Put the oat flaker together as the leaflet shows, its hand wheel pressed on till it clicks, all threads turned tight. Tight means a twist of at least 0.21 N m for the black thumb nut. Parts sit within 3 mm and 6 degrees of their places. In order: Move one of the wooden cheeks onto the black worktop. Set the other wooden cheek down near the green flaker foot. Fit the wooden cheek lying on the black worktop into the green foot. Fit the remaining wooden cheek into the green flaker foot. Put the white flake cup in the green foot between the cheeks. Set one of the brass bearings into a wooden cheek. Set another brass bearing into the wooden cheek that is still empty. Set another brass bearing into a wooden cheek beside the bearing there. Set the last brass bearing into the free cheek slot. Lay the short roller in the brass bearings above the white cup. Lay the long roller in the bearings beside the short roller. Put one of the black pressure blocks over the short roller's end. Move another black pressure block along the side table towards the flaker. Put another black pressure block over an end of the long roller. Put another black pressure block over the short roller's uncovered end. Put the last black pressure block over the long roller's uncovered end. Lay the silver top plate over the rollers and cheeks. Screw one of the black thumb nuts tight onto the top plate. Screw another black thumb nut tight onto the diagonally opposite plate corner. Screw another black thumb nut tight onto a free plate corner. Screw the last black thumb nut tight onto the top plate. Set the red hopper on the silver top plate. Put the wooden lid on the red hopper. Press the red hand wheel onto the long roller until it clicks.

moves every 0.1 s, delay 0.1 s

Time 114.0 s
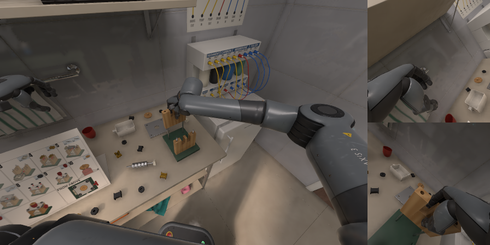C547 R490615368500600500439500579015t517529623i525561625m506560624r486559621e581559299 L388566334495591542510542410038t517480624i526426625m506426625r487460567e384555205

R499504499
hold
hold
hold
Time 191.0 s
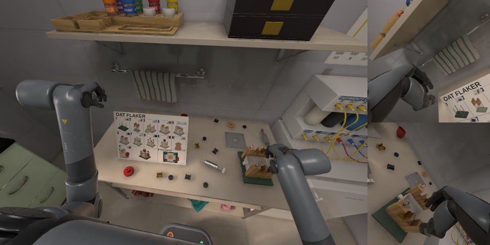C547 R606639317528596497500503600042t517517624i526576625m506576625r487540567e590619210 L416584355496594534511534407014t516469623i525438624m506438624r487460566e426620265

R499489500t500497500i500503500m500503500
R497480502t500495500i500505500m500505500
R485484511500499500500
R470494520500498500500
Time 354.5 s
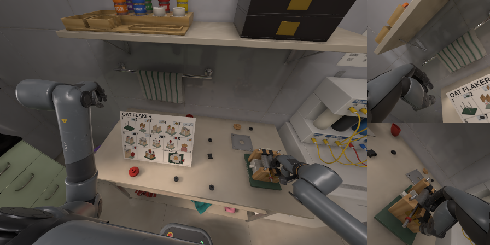C547 R615651311518598500508499600043t517518624i526579624m506575625r487541562e622583201 L416584355496594534511534407014t516469623i525438624m506438624r487460566e426619265

R499500501i500497500r500499504
R502492500i500496500
R507477499t500501500i500497500
R511467499
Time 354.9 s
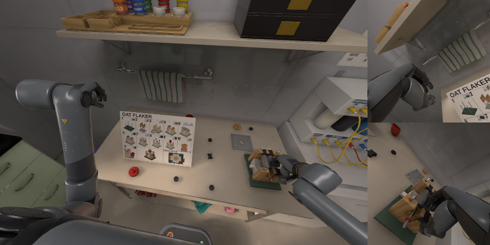C547 R616648311518598500508499600042t516517624i526577624m506575625r487540566e623580201 L416584355496594534511534407014t516469623i525438624m506438624r487460566e426619265

R515466499
R514473499
R507487499
hold
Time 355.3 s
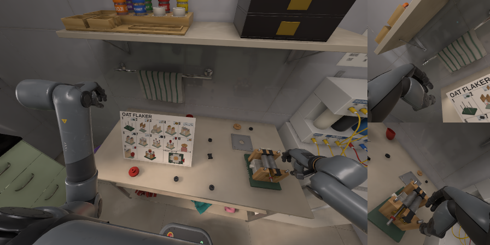C547 R621636311518598500508499600041t517518624i526576624m506575625r487540566e626571200 L416584355496594534511534407014t516469623i525438624m506438624r487460566e426619265

hold
R500490500t500497500i500503500m500503500
R498481501t500494500i500505500m500506500e503487501 L500500500
R486484507499499500500t500495500m500505500
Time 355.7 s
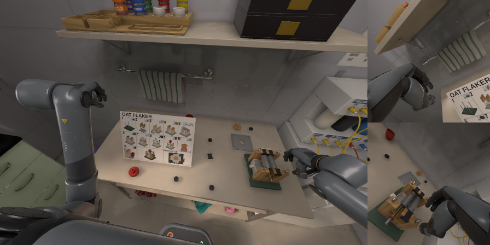C547 R621633311519598500508499600044t516517624i526577624m506577625r487540566e626568199 L416584355496594534511534407014t516469623i525438624m506438624r487460566e426619265

R472494514499498499500
R463508519500497499500
R460518521500497500500
R459522521500497500500
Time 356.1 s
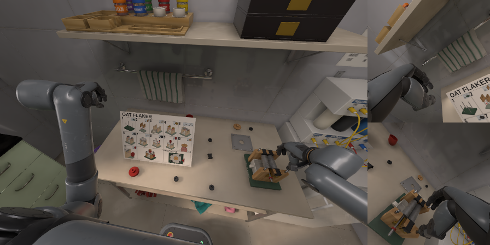C547 R609633317520598499505500600051t516513624i527581624m506581625r487540566e628574210 L416584355496594534511534407014t516469623i525438624m506438624r487460566e426619265

R460523520500497500500
R459523520500497500500
R458522520500496500500
R459522520500496500500
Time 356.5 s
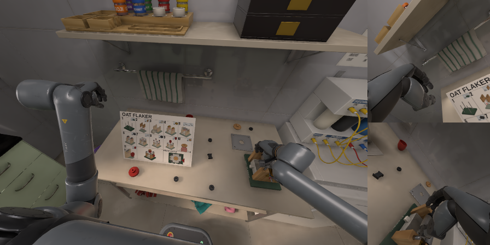C547 R591642326520598500501500600051t516513624i527581624m506581625r487540566e623590223 L416584355496594534511534407014t516469623i525438624m506438624r487460566e426619265

R459522520500497500500
R460522520500497500500
R459522520500497500500
R459522520500497500500
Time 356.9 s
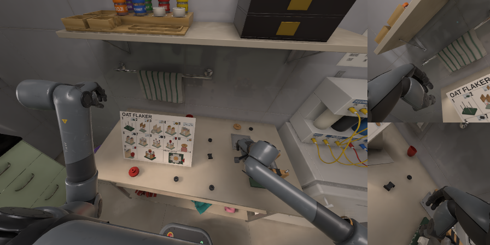C547 R574652334520598500496501600051t516513624i527581624m506581625r487540566e613603235 L416584355496594534511534407014t516469623i525438624m506438624r487460566e426619265

R459522519500497500500
R460522519500497500500e475515527
R461522519500497500500e474512527
R469517516500497500500
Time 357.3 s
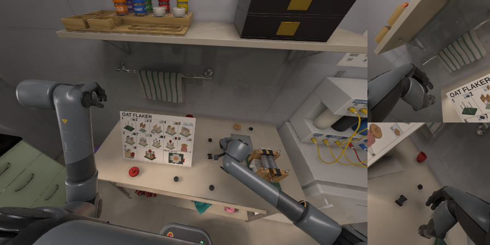C547 R556662343521598500491502600051t516513624i527581624m506581625r487540566e601610248 L416584355496594534511534407014t516469623i525438624m506438624r487460566e426619265

R477512511
R488506505501499500500
hold
R501500500
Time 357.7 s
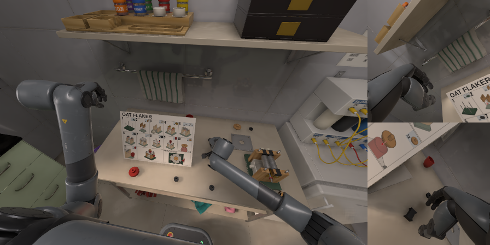C547 R548666347521598501489501599051t516513624i527581624m506581625r487540566e596612251 L416584355496594534511534407014t516469623i525438624m506438624r487460566e426619265

hold
hold
hold
R491514500t500506500i500495500m500495500
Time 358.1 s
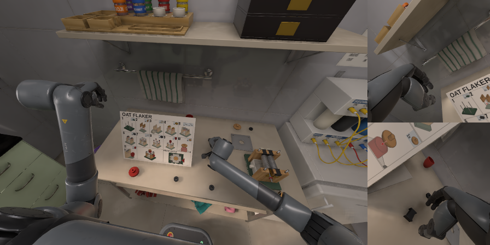C547 R548666347521598501489501599051t516513624i527581624m506581625r487540566e596612251 L416584355496594534511534407014t516469623i525438624m506438624r487460566e426619265

R483528500
R485533500t500506500i500495500m500495500
R493529500t500504500i500495500m500495500 L499500500
R499518499t500504500i500496500m500495500
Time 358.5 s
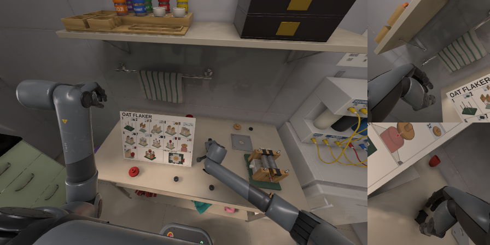C547 R543679347521598501489501599039t517519624i526575624m506575625r487540566e590615252 L416584355496594534511534407014t516469623i525438624m506438624r487460566e426619265

R501506499t500504500i500496500m500495500
Rt500504500i500496500m500495500
Rt500504500i500496500m500495500 L501500500
Rt500504500i500496500m500495500
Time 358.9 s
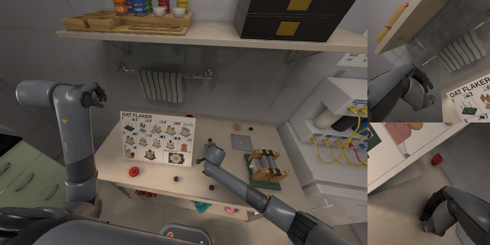C547 R543680347521598501489501599029t517524624i526570624m506568625r487540566e589616252 L416584355496594534511534407014t516469623i525438624m506438624r487460566e426620265

Rt500505500i500496500m500495500
Rt500500499i500495500m500500499
Rt501506498i500498499m500496498
Rt502521494i499492498m500490496r500500498
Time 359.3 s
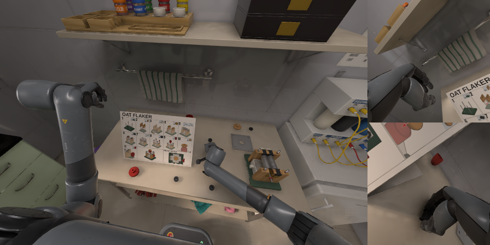C547 R543680347521598501489501599026t517524623i525567625m506567624r487540566e589616252 L416584355496594534511534407014t516469623i525438624m506438624r487460566e426620265

Rt504533488i499486495m500484494r500500497
Rt504536486i499483495m500483493
Rt504534486r500500497
Rr500500497
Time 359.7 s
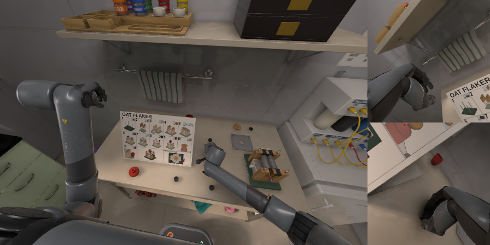C547 R543680347521598501489501599023t517527623i525567624m506566624r487540563e589616252 L416584355496594534511534407014t516469623i525438624m506438624r487460566e426620265

R500498500m500482492
R500489500r500500497
R501476500e510494501
R507463496501501500500e517492498
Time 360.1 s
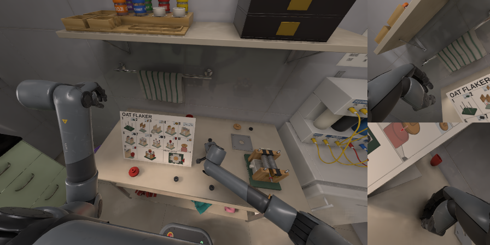C547 R543675347521598501489501599023t517528623i525568624m506566624r487540560e591615252 L416584355496594534511534407014t516469623i525438624m506438624r487460566e426620265

R515456491502501499500i499483494r500501498
R527461483502502498500
R537470478503503497500
R542475475504504496500r500501499
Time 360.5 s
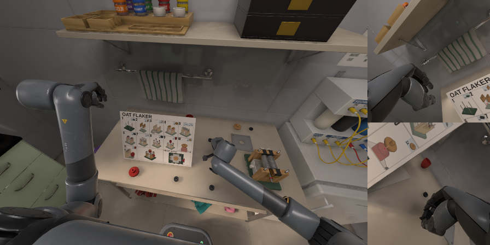C547 R554659341523597505492497600023t517527623i525567624m506566624r487541558e602610244 L416584355496594534511534407014t516469623i525438624m506438624r487460566e426619265

R543475474504504496500
R542476474504504496500e529479467
R542476474504504496500
R542476475504503495500 L499500500
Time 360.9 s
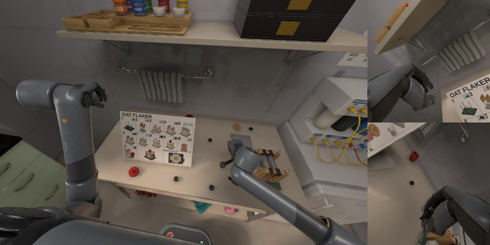C547 R572648330529595510497491600023t517527623i525567624m506566624r487542557e615602229 L416584355496594534511534407014t516469623i525438624m506438624r487460566e426619265

R542476474504503495500
R542476474504504496500
R542476474504504496500
R543476474504504496500e515454464
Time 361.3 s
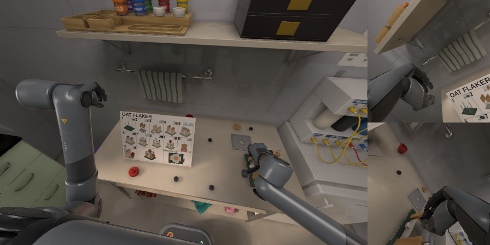C547 R591637319535592514501484599023t517527623i525567624m506566624r487542557e623587213 L416584355496594534511534407014t516469623i525438624m506438624r487460566e426619265

R541479475504504496500e510453466
R533492480504504496500
R525507485504503496500
R514520491503502497500
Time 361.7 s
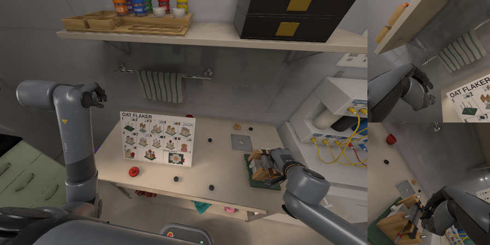C547 R605634311541590518505478597023t517527623i525567624m506566624r487542557e625574200 L416584355496594534511534407014t516469623i525438624m506438624r487460566e426620265

R505525497501502498500
R501522500
R500516500501501499500 L500500500
R499509499 L500500500
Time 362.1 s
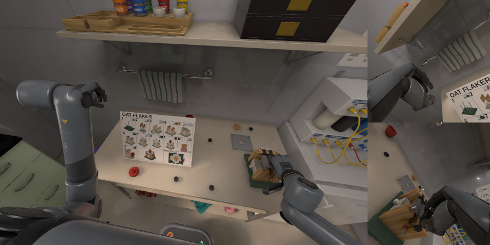C547 R607643310543588519507476597023t517527623i525567624m506566624r487542557e622581198 L416584355496594534511534407014t516469623i525438624m506438624r487460566e426620264

hold
hold
hold
hold
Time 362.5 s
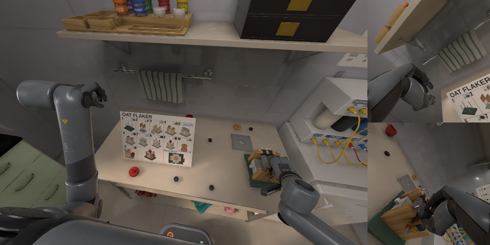C547 R607643310543588519507476597023t517527623i525567624m506566624r487542557e621582198 L416584355496594534511534407014t516469623i525438624m506438624r487460566e426620265

R500507500500498500500e501500501
R500513500500497499500e500502500
R500512500
R500508500
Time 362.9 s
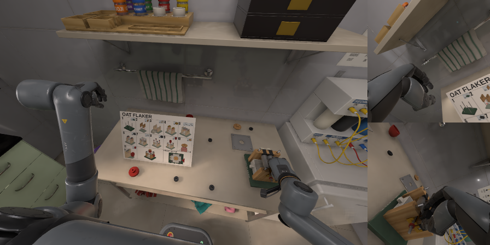C547 R607647310544588520504476597023t517527623i525567624m506566624r487542557e621583199 L416584355496594534511534407014t516469623i525438624m506438624r487460566e426619265

R497505500
R494501500501500501500
R497500500501499505500
R501500500501497510500
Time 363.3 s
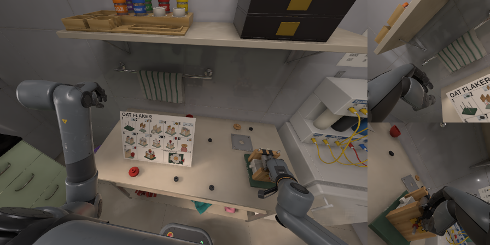C547 R606648310541589521504475597023t516527623i525567624m506566624r487542557e620584198 L416584355496594534511534407014t516469623i525438624m506438624r487460566e426620265

R503500500502496513500
R503501501502496514500
R503500504501498509500
R503500507499499503500 L499500500
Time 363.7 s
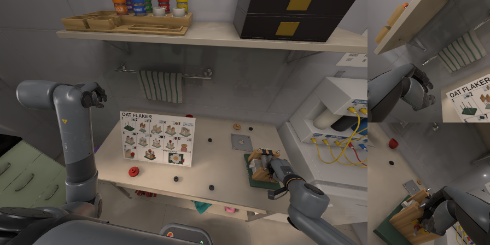C547 R606649311524594524504474596023t516527623i525567624m506566624r487542557e621579196 L416584355496594534511534407014t516469623i525438624m506438624r487460566e426620265

R502500508494500501500
R501500507487500501500
R501501507483500502500
R502501506483500502500e516473535
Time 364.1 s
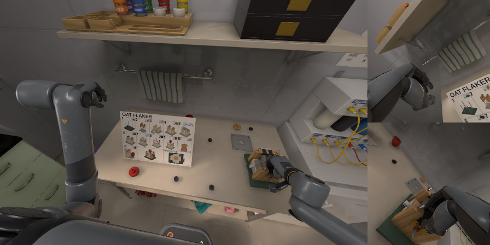C547 R607650313522597509504490599023t517527623i525567624m506566624r487542557e628572207 L416584355496594534511534407014t516469623i525438624m506438624r487460566e426620265

R501501503489500501500e509483522
R500501500
R500502498
R501503498 L501499499
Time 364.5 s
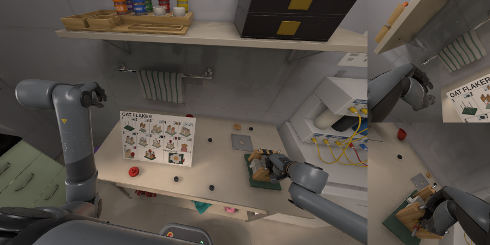C547 R607650312521598500504500600023t517527623i525567624m506566624r487542557e630567212 L416584355496594534511534407014t516469623i525438624m506438624r487460566e426619265

hold
hold
hold
Rt502518495i499491498m500491497
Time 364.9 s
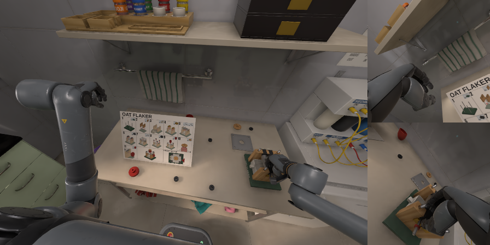C547 R607651312521598500504499600023t517527623i525567624m506566624r487542557e630568212 L416584355496594534511534407014t516469623i525438624m506438624r487460566e426619265

Rt501500500i500499500m500499500 L500500500
Rt500499500i500501500m500501500
Rt500499500i500502500m500502500
Rt500499500i500502500
Rt500498500i500503500m500502500
